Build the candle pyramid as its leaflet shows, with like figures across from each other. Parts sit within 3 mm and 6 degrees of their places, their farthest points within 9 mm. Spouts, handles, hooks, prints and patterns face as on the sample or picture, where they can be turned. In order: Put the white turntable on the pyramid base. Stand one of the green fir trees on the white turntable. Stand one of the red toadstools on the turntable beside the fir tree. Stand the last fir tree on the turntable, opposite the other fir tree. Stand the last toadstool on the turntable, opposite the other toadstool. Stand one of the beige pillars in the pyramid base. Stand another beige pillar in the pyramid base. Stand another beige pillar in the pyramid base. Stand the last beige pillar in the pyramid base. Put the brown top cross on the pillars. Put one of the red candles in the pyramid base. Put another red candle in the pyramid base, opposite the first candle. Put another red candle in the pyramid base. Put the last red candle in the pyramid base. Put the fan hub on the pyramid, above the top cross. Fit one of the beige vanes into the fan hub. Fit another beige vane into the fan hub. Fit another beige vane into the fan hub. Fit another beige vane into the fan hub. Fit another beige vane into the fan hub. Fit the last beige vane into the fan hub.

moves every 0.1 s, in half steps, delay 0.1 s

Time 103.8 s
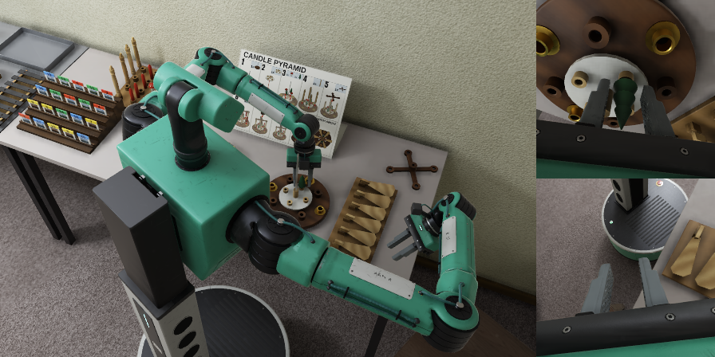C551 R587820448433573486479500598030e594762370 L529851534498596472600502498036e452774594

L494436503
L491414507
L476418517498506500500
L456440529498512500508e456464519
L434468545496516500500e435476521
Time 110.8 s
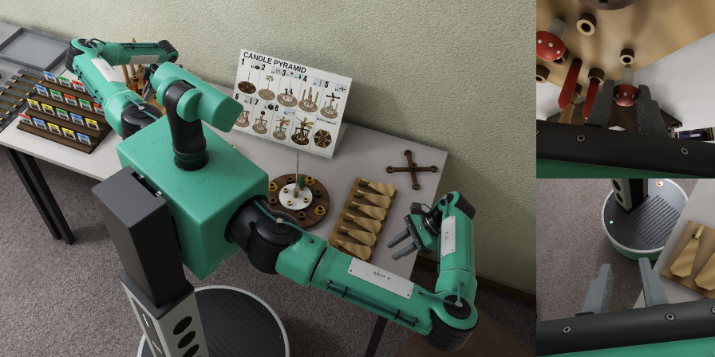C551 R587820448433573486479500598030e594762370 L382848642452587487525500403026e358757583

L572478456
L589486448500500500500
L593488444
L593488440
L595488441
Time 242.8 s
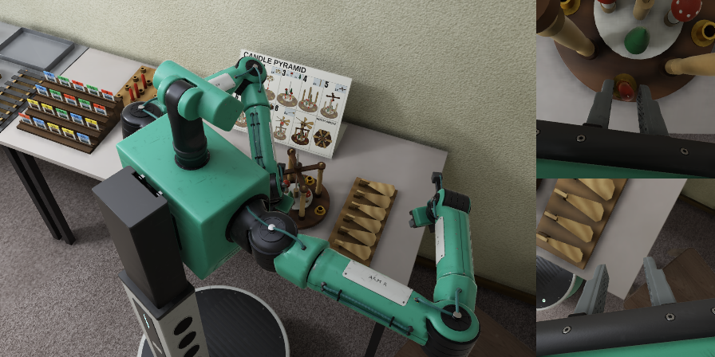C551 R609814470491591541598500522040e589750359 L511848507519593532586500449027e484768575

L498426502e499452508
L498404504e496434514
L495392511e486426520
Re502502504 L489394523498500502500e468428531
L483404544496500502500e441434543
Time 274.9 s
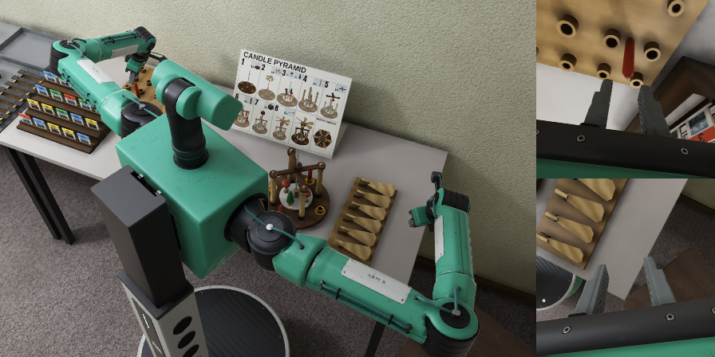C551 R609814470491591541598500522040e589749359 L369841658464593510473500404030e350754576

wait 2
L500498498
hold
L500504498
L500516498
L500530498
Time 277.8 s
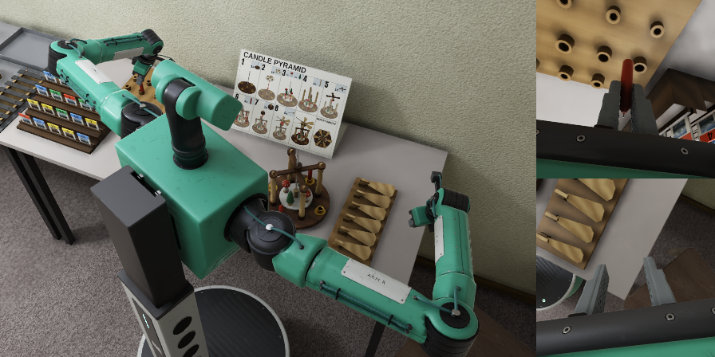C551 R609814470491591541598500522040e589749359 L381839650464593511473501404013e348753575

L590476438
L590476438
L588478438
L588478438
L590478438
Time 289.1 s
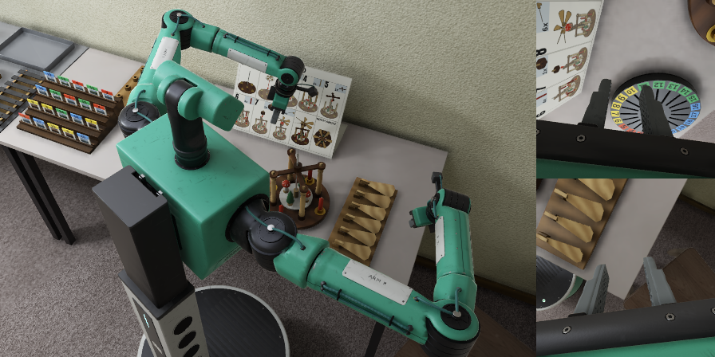C551 R609814470491591541598500522040e588750359 L502820585478597505478500402033e426745602

L418514569499498494500e403510503
L414516567499498494500e398514498
L412516566501500494500e400512492
Re502502504 L412516564501500494500e407510487
L412516562499498494500e410512481
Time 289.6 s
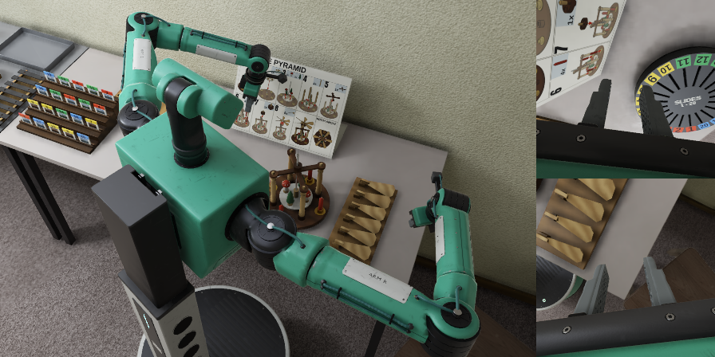C551 R609814470491591541598500522040e589748359 L481824601483598504479500402033e403747601

L412514562498498496500e414508478
Re504498504 L412512564498498496500
L412512564501498494500e428512476
L412514562501498494500e429516472
L410518562499498494500e441516473
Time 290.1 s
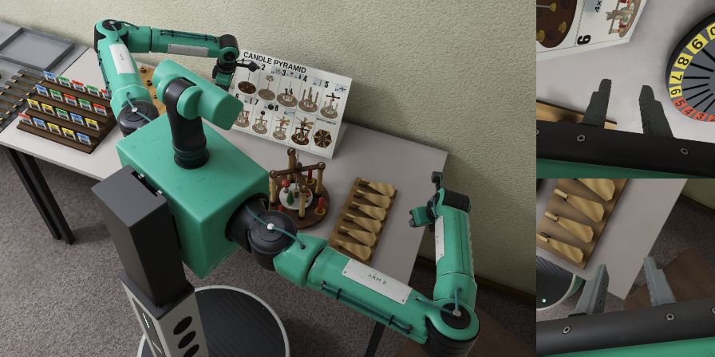C551 R609814470491591541598500522040e589749359 L456828620488599502481500402033e375750594

L414514565499498494500e447508474
L414512563500498496500
L414514563500498496500
L412514562501498494500
L412514562501498494500
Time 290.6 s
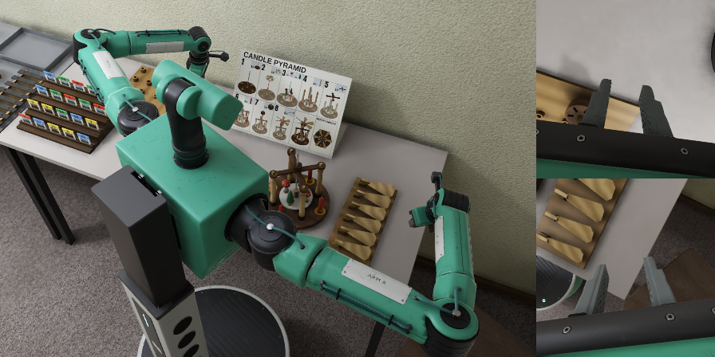C551 R609814470491591541598500522040e589749359 L433833638494600501483500402033e362752586

L412514562499500494500
L414514563499500494500
L416512561501498494500
L428510550
L445510538500498498500
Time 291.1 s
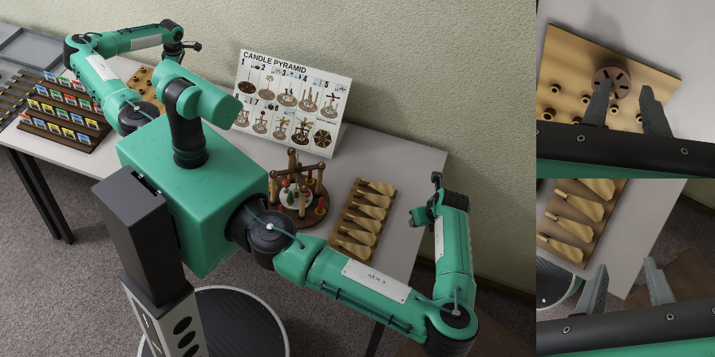C551 R609814470491591541598500522040e589749359 L410837654499600500484500401033e358753583

L469516523
L489524507
L498518498
hold
L498498498
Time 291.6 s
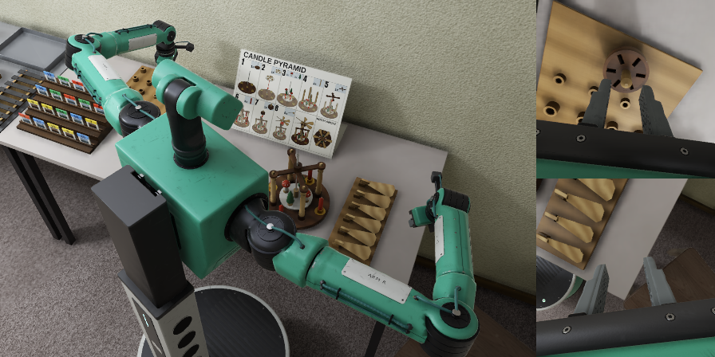C551 R609814470491591541598500522040e589749359 L406841658499600500484500401033e359754584

hold
hold
hold
L500498496
L502498496
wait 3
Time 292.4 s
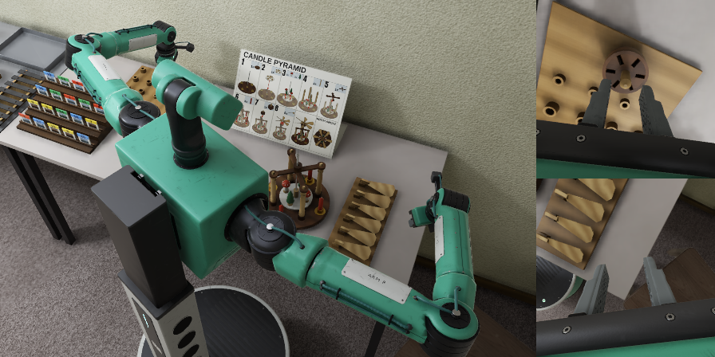C551 R609814470491591541598500522040e589749359 L407841658499600500484500401033e359754584

L498510496
L498524496500502498500
L498534498
L500536500e517502514
L500528498e517500512
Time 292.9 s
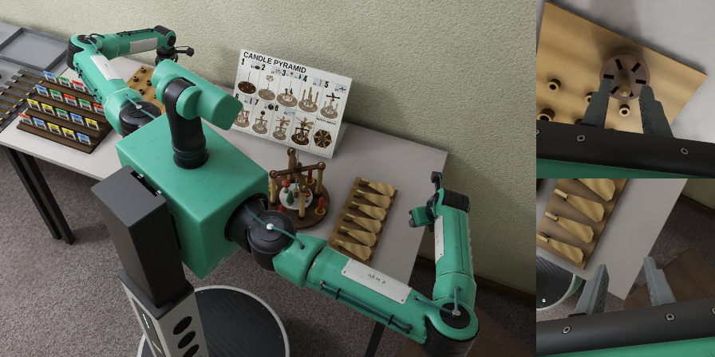C551 R609814470491591541598500522040e589749359 L406849657500600500483500401033e361755585

L500516498
L498506498
hold
hold
L500498498500500500468
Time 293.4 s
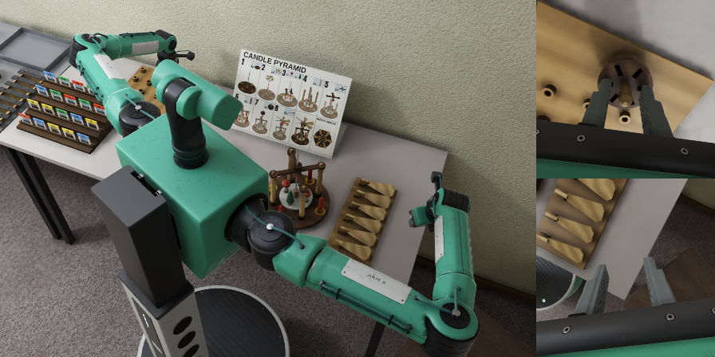C551 R609814470491591541598500522040e589749359 L406851657500600500483500401033e362755586

hold
hold
hold
hold
L500492498
L500484498
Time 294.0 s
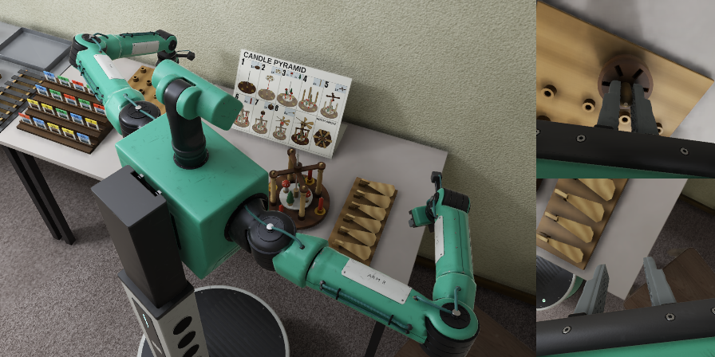C551 R609814470491591541598500522040e589749359 L407851657500600500483500401012e362755586

L498466498
L500448496
L507440491
L518442480
L539450458500498500500
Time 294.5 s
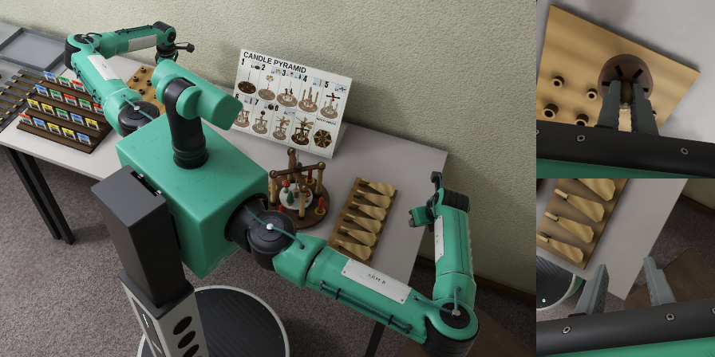C551 R609814470491591541598500522040e589749359 L408839656500600500483500401012e358753583

L557458438
L569462427500498500500
L573464424
L573464422498498500500
L573464422
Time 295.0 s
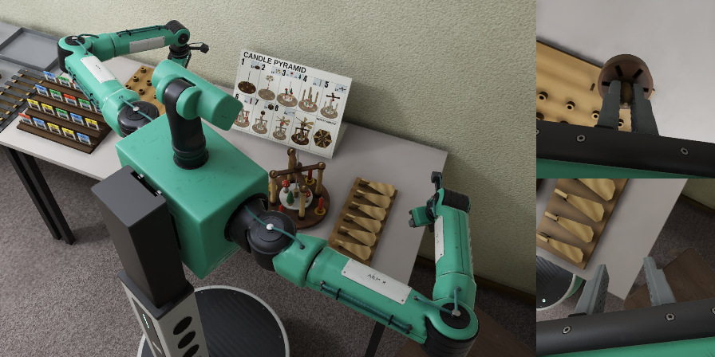C551 R609814470491591541598500522040e589749359 L424829639500600501485500401012e355753581

L574464420498498500500
L576464420500496500500
Re500500502 L575464422e526488519
L573464424e532488522
Re500502502 L573464422498498498500e539486527
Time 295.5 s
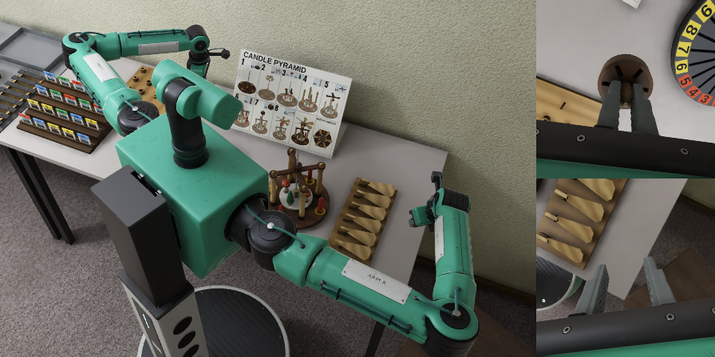C551 R609814470491591541598500522040e589750359 L446819616500600501487501401012e360751585

L573464422
L573462422498498500500
L573464422
L573464422500498500500e567480534
L573464424e575472533
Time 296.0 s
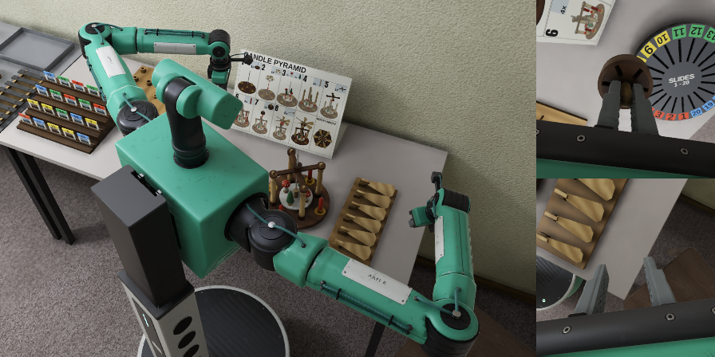C551 R609814470491591541598500522040e589750359 L466810596500600500489500401012e374747593

Re500496504 L573464424500498500500
L573464422498498500500
L573464422498498498500
L571464422
L571464422500498500500e603468516
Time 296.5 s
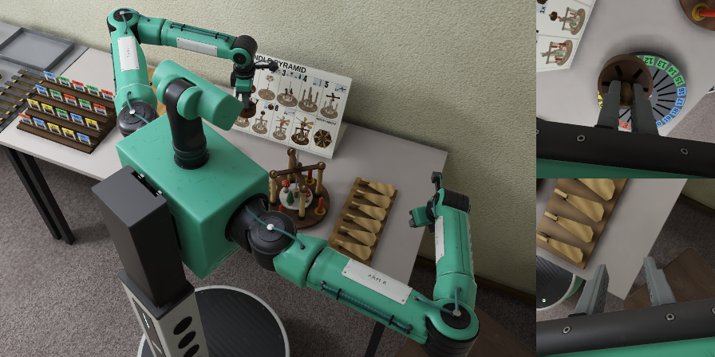C551 R609814470491591541598500522040e589749359 L485801577500600500491500400012e392741599

L573462424e606464510
L573462424500498500500e606468504
L571464424498498498500e605470496
L571464422498498498500
L571464424500498498500
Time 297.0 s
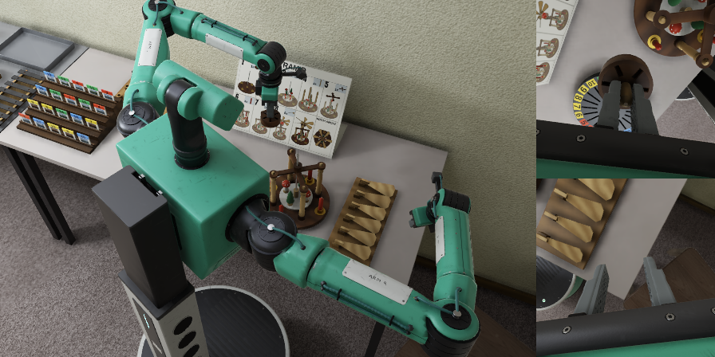C551 R609814470491591541598500522040e589749359 L505792556500600500493500400012e420732601

L571464424500498500500
L569466425498498500500e602470470
L560474436
L544484453500498498500
L523504472
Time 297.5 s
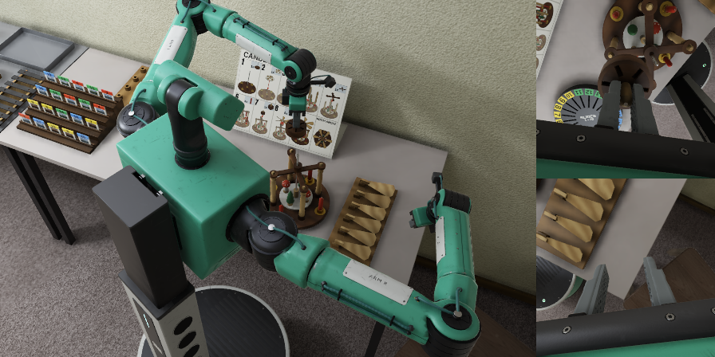C551 R609814469491591541598500522040e589749359 L523784537499600500495500400012e447725594

L507518489
L498516500
L496506502
hold
hold
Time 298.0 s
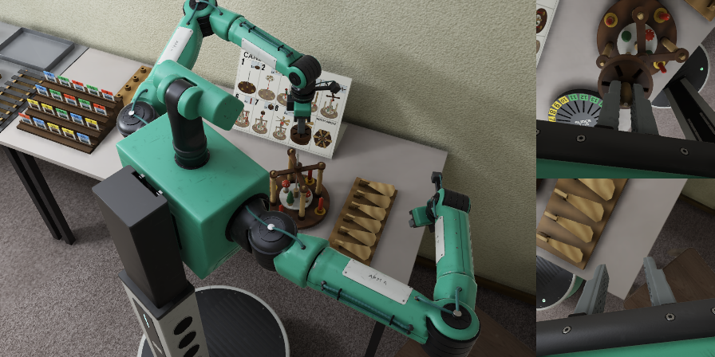C551 R609814470491591541598500522040e589749359 L525787535500600500495500400012e452726592

hold
hold
L496498502
L494498503
hold
hold
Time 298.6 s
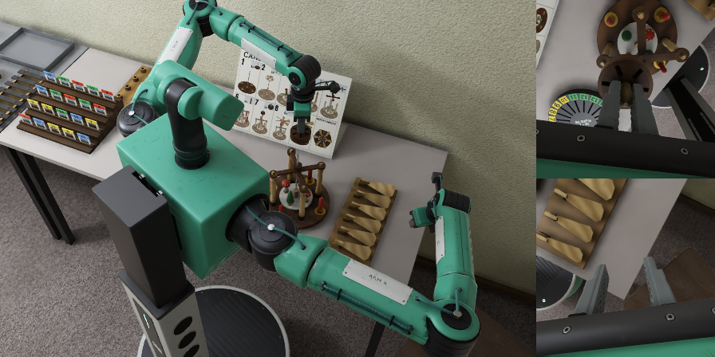C551 R609814470491591541598500522040e588749359 L525787535500600500495500400012e452726593

hold
L494502481
L490506463
L487510456
L488514460
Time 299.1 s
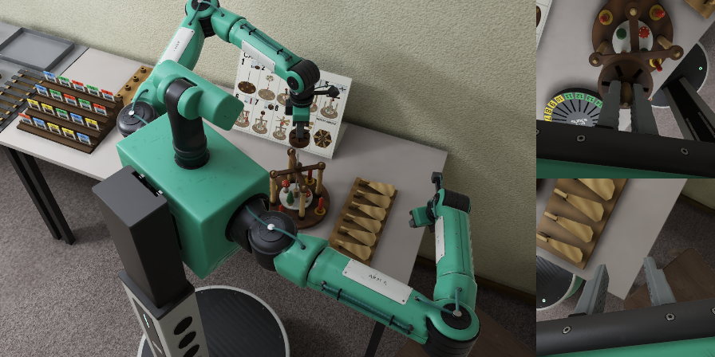C551 R609814470491591541598500522040e588749359 L524788529500600500495500400012e455726591

L493518477
L495520493e508506497
L496522500
L498522500
L496526500
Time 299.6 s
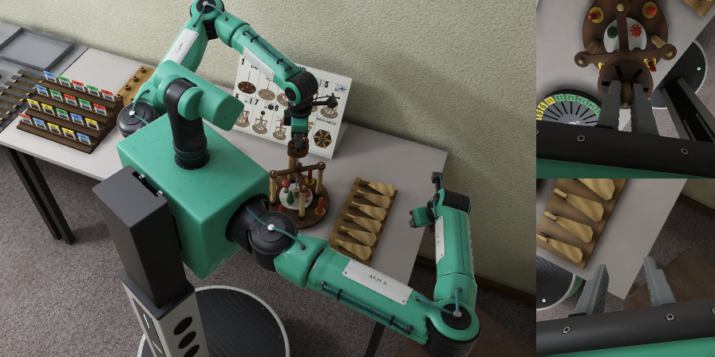C551 R609814470491591541598500522040e589749359 L523794526500600500495500400012e457728591

L496528500
L496524500
L496518500
L496508500500498500500
hold
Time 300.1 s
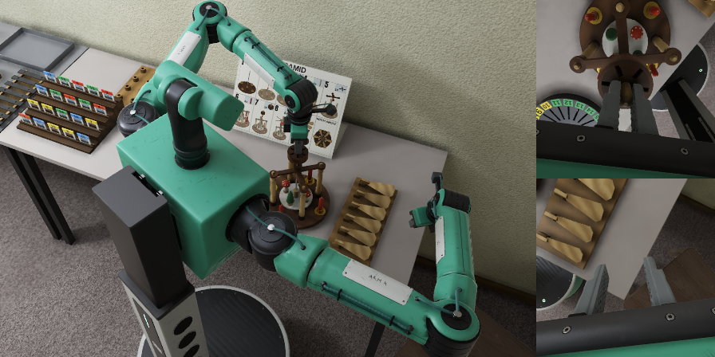C551 R609814470491591541598500522040e588749359 L523800526500600500496500400012e458731591

hold
L496502500500500500516
hold
hold
hold
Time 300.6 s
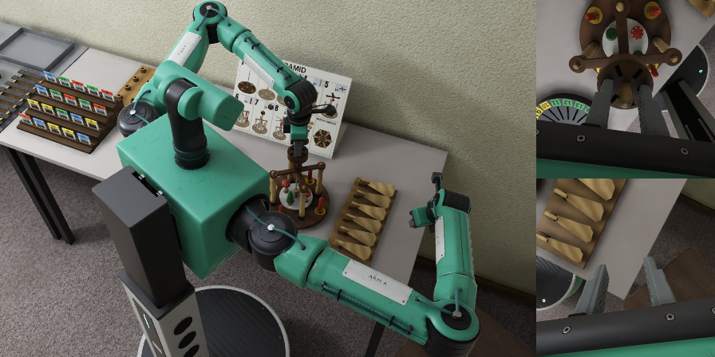C551 R609814470491591541598500522040e588749359 L523800526500600500496500400028e458731591

R496498502500500500483 L498494502
R485504504498494498500 L498480502
R473510511496486498500 L496462502
R456520519492478497500 L491442505e486466496
R441528525488472497500 L484434512
R434532529489466495500 L469452527
